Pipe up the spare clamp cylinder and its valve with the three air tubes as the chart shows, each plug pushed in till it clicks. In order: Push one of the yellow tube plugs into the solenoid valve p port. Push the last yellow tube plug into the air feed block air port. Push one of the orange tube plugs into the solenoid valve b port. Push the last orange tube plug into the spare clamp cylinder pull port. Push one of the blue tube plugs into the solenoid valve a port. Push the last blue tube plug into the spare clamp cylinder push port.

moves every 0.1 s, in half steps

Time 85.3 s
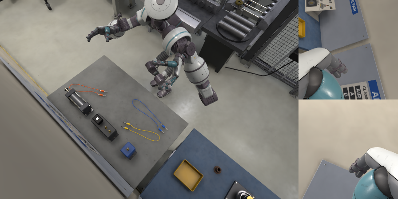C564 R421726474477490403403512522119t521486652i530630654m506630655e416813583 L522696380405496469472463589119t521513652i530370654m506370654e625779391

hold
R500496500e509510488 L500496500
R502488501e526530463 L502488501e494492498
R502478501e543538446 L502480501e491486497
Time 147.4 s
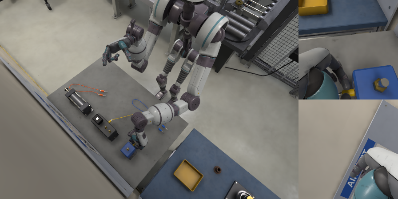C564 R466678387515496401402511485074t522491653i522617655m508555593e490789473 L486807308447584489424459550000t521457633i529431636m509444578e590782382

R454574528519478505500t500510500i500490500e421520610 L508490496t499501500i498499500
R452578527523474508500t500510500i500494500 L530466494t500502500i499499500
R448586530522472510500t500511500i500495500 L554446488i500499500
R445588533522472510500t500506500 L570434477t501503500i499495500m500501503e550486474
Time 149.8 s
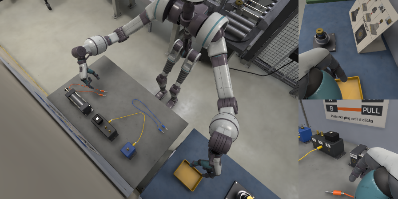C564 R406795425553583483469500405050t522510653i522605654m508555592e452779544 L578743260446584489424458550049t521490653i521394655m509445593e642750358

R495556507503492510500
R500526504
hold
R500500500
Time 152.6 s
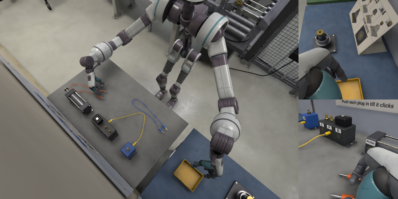C564 R417811419549586486473500404014t524534633i526582635m508555592e458786543 L578743260447584489424458550049t521490653i521394655m509445593e642750358

R500524500t500502500
R500536500t501500500i500498499e515514495
R500536500t500500501i500500499
R498528499t500501500i500501500
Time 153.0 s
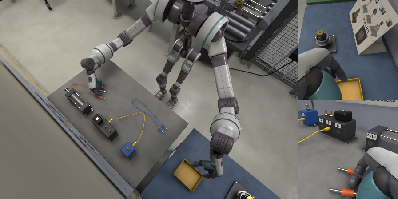C564 R417818419550586486473500404013t524534633i526580635m508555592e460788542 L578743260447584489424458550049t521490653i521394655m509445593e642750358

R500514500i500501501
Rt498503500i500497500
Rt498504501i500496501
Ri500496501
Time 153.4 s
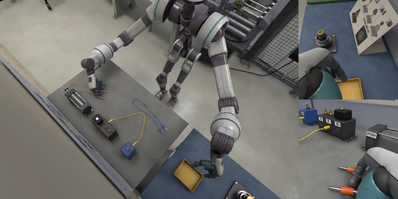C564 R417818419549586486473500404010t526536633i526579635m508555592e461788542 L579743260447584489424458550049t521490653i521394655m509445593e642750358

Rt498503501i500496501
Ri500495500
Rt498502500i501495500
Rt498503500i501495500
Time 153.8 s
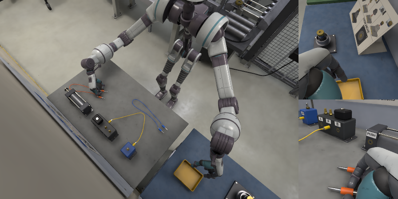C564 R417818419549586486473500404005t526539633i527573635m508555592e460788542 L579743260447584489424458550049t521490653i521394655m509445593e642750358

Rt498503500i501495500
Rt498504501i500496501
R501510498t498501500i500499499
Rt499505499i501495498m500500497
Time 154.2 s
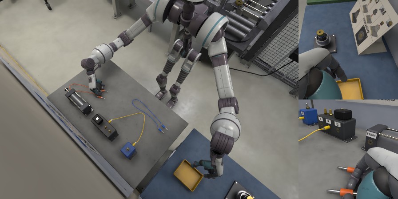C564 R417818419549586486473500404002t526540633i527570636m508555592e460788542 L579743260447584489424458550049t521490653i521394655m509445593e642750358

Rt499508497i501492496m500499496
Rt499509497m500500496
Rm500500496
Rm500500496
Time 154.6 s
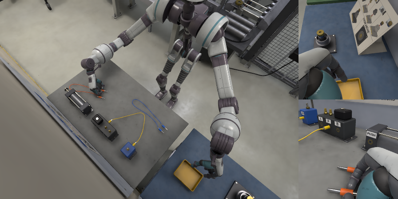C564 R417818419549586486473500404001t526541632i527569635m509555588e460788542 L579743260447584489424458550049t521490653i521394655m509445593e642750358

Rm500500496
Rm500500496
R501502498
R503484497m500500496
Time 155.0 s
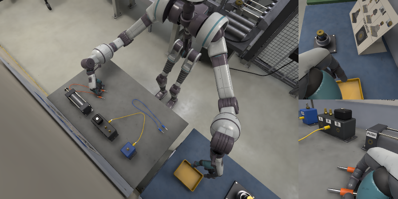C564 R417818419549586486473500404000t526541633i527569635m509555583e460788542 L579743260447584489424458550049t521490653i521394655m509445593e642750358

R505464493500506500500
R505448491503520499500t500506498i501495497m500501497
R510450491505532498500t500505498i501496498
R512460490505536498500t500506498i501495498
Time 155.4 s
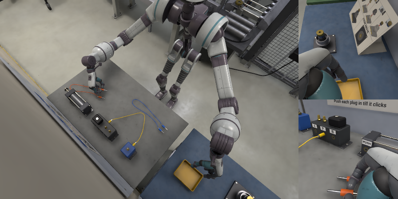C564 R418809417548586482460503408001t525541633i527569635m509555579e460788544 L578743260447584489424458550049t521490653i521394655m509445593e642749358

R515470488506536496500t501507497i501494497
R514474484506536496500t501508497i501493497
R515474482506538496500i501492496
R518478479506538496500t501508496
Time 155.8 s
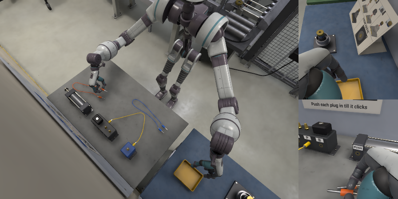C564 R421803414544585473437508423001t525541633i527569635m509556579e464790545 L578743260447584489424458550049t521490653i521394655m509445593e642750358

R519482477506536496500t501510496
R520484475506536496500
R522486476506536496500
R522488474504536495500
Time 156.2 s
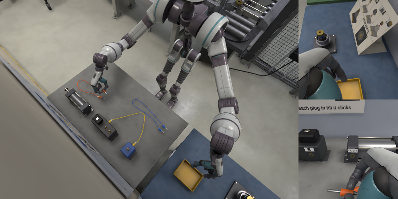C564 R425799408539585465419514444000t525541633i527569635m509556579e468794540 L578743260447584489424458550049t521490653i521394655m509445593e642749358

R523490472505538493500
R523494472505538493500
R525496473505536493500
R525498473505536493500
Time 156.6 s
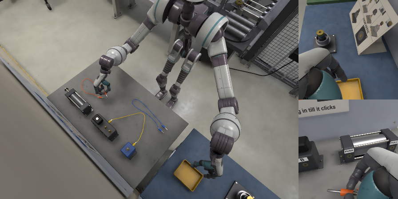C564 R429797402532584457407520469000t525541633i527569635m509556579e474799530 L578743260447584489424458550049t521490653i521394655m509445593e642750358

R524498470502536494500
R524500470502536494500
R524500470503536492500
R524500470503536492500
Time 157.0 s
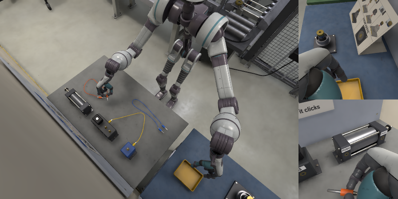C564 R434796396524583450403525495000t525541633i527569635m509556579e482802519 L578743260447584489424458550049t521490653i521394655m509445593e642750358

R524502469503536492500e526504448
R524504469501538492500e504494459
R522506470500538494500e494490464
R520508469500536494500e486486467
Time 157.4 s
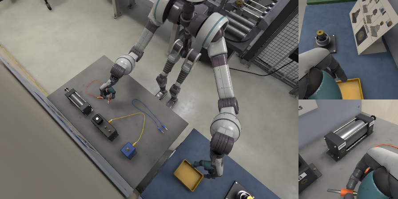C564 R438796390513582444407530522000t525541633i527569635m509556579e485802509 L578743260447584489424458550049t521490653i521394655m509445593e642750358

R518508468498536493500e478480468
R516506468498536493500e473476469
R516512469496536492500e474476467
R514512469496536492500e474474467
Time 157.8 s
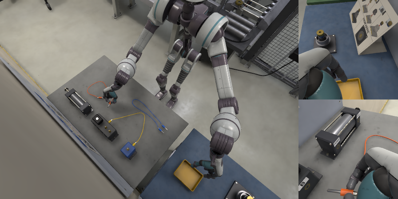C564 R441798383502580441419535546000t525541633i527569635m509556579e480797503 L578743260447584489424458550049t521490653i521394655m509445593e642750358

R509518469496536492500e477474464
R505520468496536492500e498482459
R501530468496532494500t502510496e518494456
R495536466497522497500e522498463
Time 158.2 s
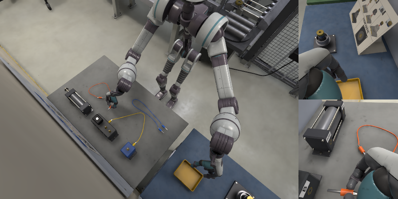C564 R442802377491579439433540563000t525541633i527569635m509556579e480794494 L578743260447584489424458550049t521490653i521394655m509445593e642750358

R491534473499512497500
R494518487
hold
Rt502508496i501493497
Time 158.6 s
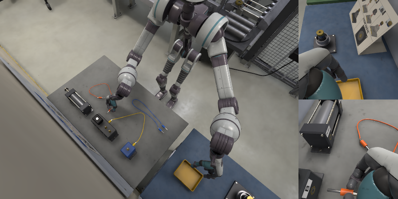C564 R441807372487579440439542567000t525542634i527569635m509556579e482794491 L578743260447584489424458550049t521490653i521394655m509445593e642750358

R499498502t502506497i501496499
Rt501505498
R499502497
R497506490m500500501
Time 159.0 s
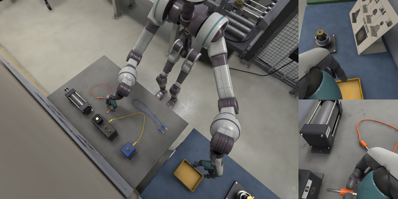C564 R441807372487579440439542567001t526541634i528569636m509556579e482794491 L578743260447584489424458550049t521490653i521394655m509445593e642750358

R495510483503502499500
R491508479503502497500
R485504477
R483502477
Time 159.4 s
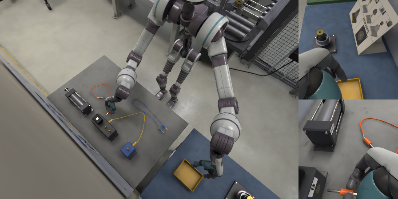C564 R439809368488580441440542568001t526541634i528569636m509556580e482792487 L578743260447584489424458550049t521490653i521394655m509445593e642750358

R482502479
R484500481
R483498483
R489498490
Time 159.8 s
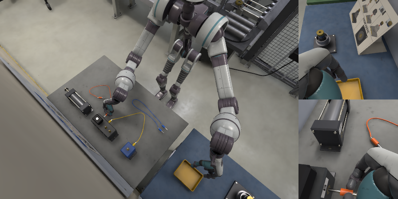C564 R435809364488580441440542568001t526541634i528569636m509556580e481789483 L578743260447584489424458550049t521490653i521394655m509445593e642750358

hold
hold
hold
hold
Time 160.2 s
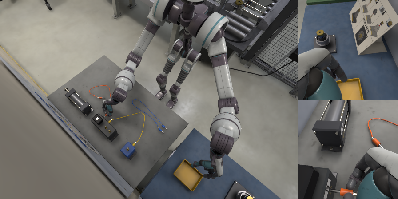C564 R435809363488580441440542568001t526541634i528569636m509556580e481789482 L578743260447584489424458550049t521490653i521394655m509445593e642750358

R497502497503502499500
R496502494504502495500t501507497i501493496m500500501
R494500493504500495500t502511495i502490494
R492500493506500496500t503515493i503486492
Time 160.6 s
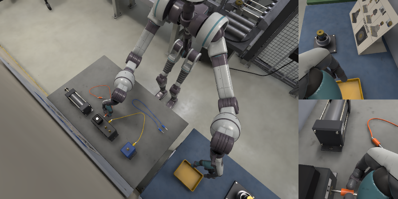C564 R435809363489581442441542569000t525542633i528569636m509556580e481788481 L579743260447584489424458550049t521490653i521394655m509445593e642750358

R491502490506500496500t503517492i503485491m500500499e489484483
R491502490505500493500t504519491i500482489
R493502491505500493500t506520489i499480487
R492504493506500496500t507522488m500500499
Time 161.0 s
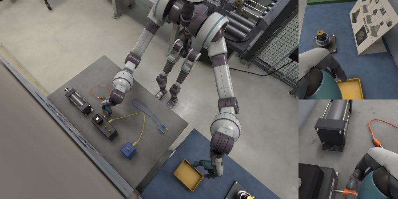C564 R434809362492583445443541571000t522542633i527569636m509556579e479785478 L578743260447584489424458550049t521490653i521394655m509445593e642750358

R490504492
R488504491t507521489
R487504489501502498500
R485504488
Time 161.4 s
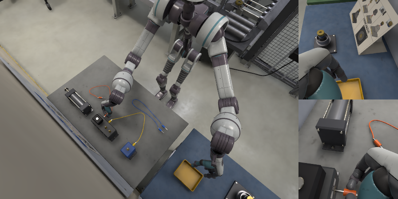C564 R434809362493584446442540571000t522542633i527569636m509556579e479784476 L579742260446584489424458550049t521490653i521394655m509445593e642750358

R485506488t505521490
R489506490
R487506489
R487506489
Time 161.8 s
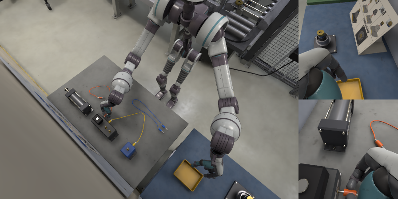C564 R432808361493584447443540571000t521543633i527569636m509556579e479783475 L579742260446584489424458550049t521490653i521394655m509445593e642750358

R486508486
R486508486
R484508486
R485508484
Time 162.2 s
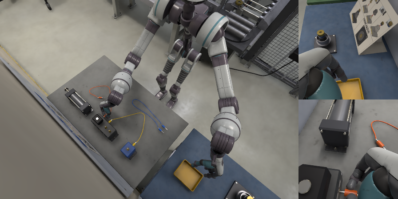C564 R432808360493584447443540572000t520543632i527569636m509556579e479783474 L579742260446584489424458550049t521490653i521394655m509445593e642750358

R485508484
R486508486
R488508487
R488508487
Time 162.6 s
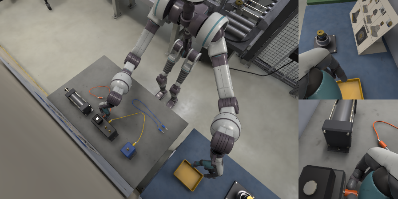C564 R430808358493584447443540572000t519543633i527569636m509556579e479782473 L579742260446584489424458550049t521490653i521394655m509445593e642750358

hold
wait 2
R491508490
R489508490
R488508487
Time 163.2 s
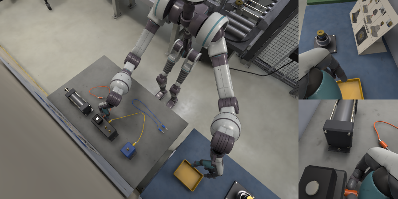C564 R430808358493584447443540572000t519543632i527569636m509556579e478781473 L579742260446584489424458550049t521490653i521394655m509445593e642750358

hold
R486508486
hold
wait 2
R494506493t508517492i504483489
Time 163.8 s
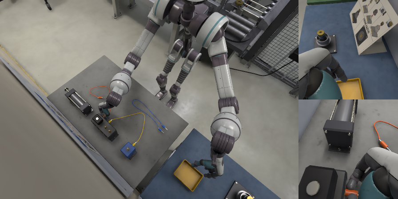C564 R430808358492584446443540572000t519543632i527569636m509556579e479781472 L579742260446584489424458550049t521490653i521394655m509445593e642750358

R498502499500500500500t506512495i503487493
Rt502504499i501496498
Rt499500500i499500500
R497500497t499499500i498501500
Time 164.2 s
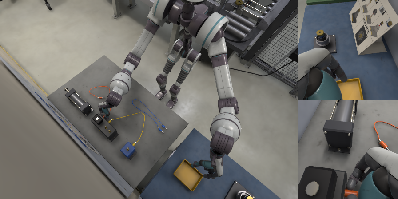C564 R430808358492584446443540572000t518542633i527569636m509556579e479782473 L578742260446584489424458550049t521490653i521394655m509445593e642750358

R499502497i499501500
Rt501499500i500501500
Rt501497500i500503500
Rt502492501i499509499m500499504
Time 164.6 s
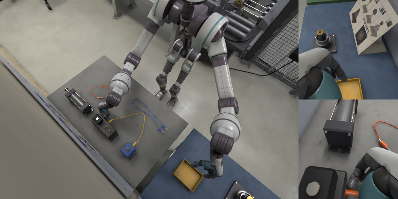C564 R430808358492584447443540572004t519539633i527572636m509556579e479781473 L578743260447584489424458550049t521490653i521394655m509445593e642750358

Rt504489501i498512499m500500507
Rt504494500i499508499m500500507
Rt503500500i500503500m500500508
Rt503503500m500500506
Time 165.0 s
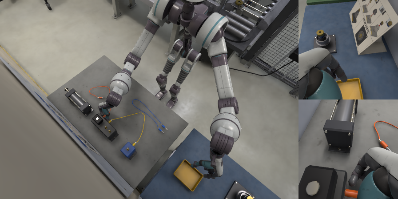C564 R430808358493584446443540572015t522533633i526582635m509555589e479781473 L578743260447584489424458550049t521490653i521394655m509445593e642750358

Ri500499500m500499505
Rt503502500
R497498503m500500502
R496476518500498500500t503501500e486498516
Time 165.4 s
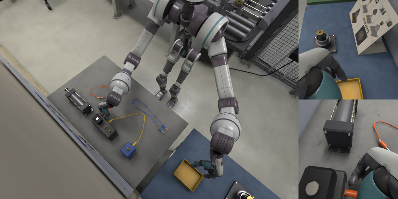C564 R430807358493584446443540571012t524535633i526581635m509554593e479782473 L578743260447584489424458550049t521490653i521394655m509445593e642750358

R494456534502494501500e473498528
R490454539503482503500t500501500e454494543
R489468534505470504500e439488554
R486476527505464504500t499500500e442486553
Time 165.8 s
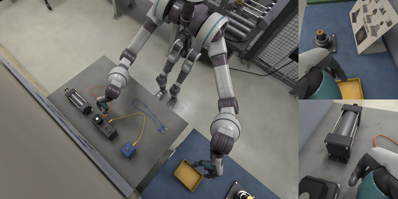C564 R428799366498585448431537562012t525536633i526581635m509555593e469780482 L578743260446584489424458550049t521490653i521394655m509445593e642750358

R485480522505462504500t499500500e454490549
R485484522503462503500e463494548
R483482522502462505500
R483484524502462505500
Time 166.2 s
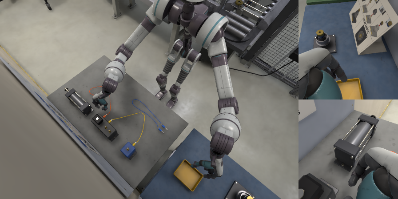C564 R425795370509587451415532542012t524535633i526581635m509555593e461778492 L578743260446584489424458550049t521490653i521394655m509445593e642750358

R483486524502462505500
R481486523502464505500
R481486523500464506500
R481488523500462506500e468486552
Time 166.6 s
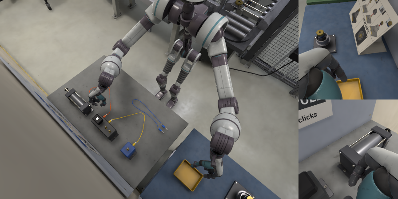C564 R422793376518588456405528517012t524535633i526581635m509555593e454776501 L578743260446584489424458550049t521490653i521394655m509445593e642750358

R481490523500462506500
R481490523498464506500e482494544
R481494523498464506500e487498542
R481496523498464506500
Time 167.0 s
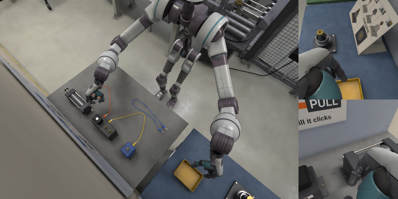C564 R418791380524589461403524494012t524535633i526581635m509555593e449774511 L578743260447584489424458550049t521490653i521394655m509445593e642750358

R480494525498464506500
R480496525498464506500
R480496525498464506500
R481498523496464505500
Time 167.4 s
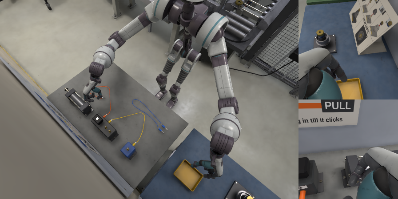C564 R414790386530590469408518464012t524535633i526581635m509555593e445771520 L578743260446584489424458550049t521490653i521394655m509445593e642750358

R479500522496464505500
R478504524496464505500
R480504525494464504500
R481504523495464502500
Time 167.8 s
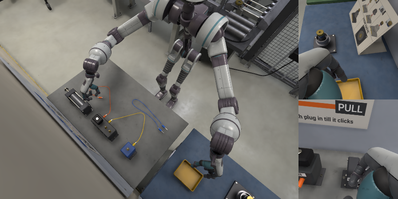C564 R410791391535590475421513440012t524535633i526581635m509555593e442768528 L578743260446584489424458550049t521490653i521394655m509445593e642750358

R481506523495464502500
R481508523495464502500
R481510523495464502500
R482508521494464504500
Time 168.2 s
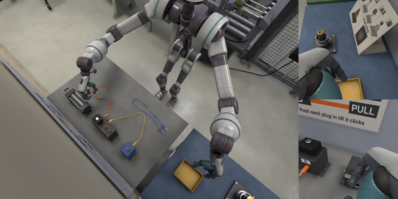C564 R407792396538590481437510423012t524535633i526581635m509555593e440765532 L578743260447584489424458550049t521490653i521394655m509445593e642750358

R483510522494464504500
R483514522493464502500
R483514522494464500500
R486516520494462500500
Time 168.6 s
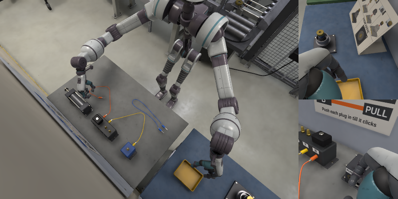C564 R403795401541591488464504407012t524535633i526581635m509555593e439764533 L578743260447584489424458550049t521490653i521394655m509445593e642750358

R491522518496464500500
R499534515496468500500
R504540512496472500500
R504528508497484501500
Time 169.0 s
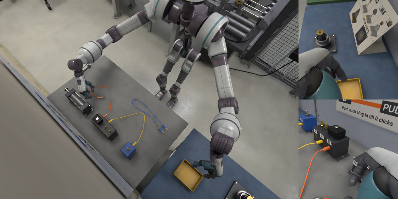C564 R403802405542590494486500401012t524535633i526581635m509555593e439764530 L578743260447584489424458550049t521490653i521394655m509445593e642750358

hold
hold
hold
R520524499e504508508
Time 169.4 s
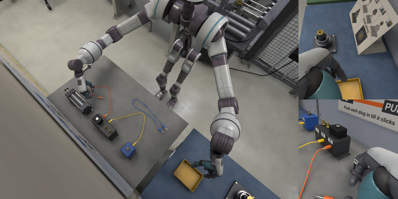C564 R403802405542591494486500401012t524535633i526581635m509555593e440765529 L578743260447584489424458550049t521490653i521394655m509445593e642750358

R538548495501502498500e513520516
R546562496
R540556496500504500500
R529552496
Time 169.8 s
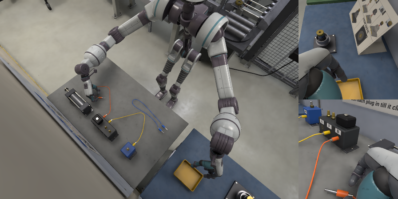C564 R412814404543590494485500401012t524535633i526581635m509555593e443770532 L578743260447584489424458550049t521490653i521394655m509445593e642750358

R520540497
R509522499
hold
hold
Rt499500501i500499500
